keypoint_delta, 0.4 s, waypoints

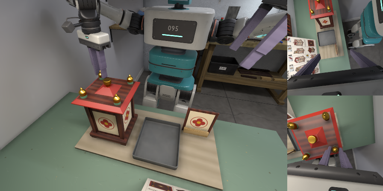R -182 282 507, 0 100 0, -79 0 62, 33. L 281 143 378, -30 95 9, 29 0 96, 128. Base. Camera 552, 0 62 78, 100 -1 0

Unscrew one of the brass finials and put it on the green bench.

R500500499455499481545499522 L500500500 B500500500
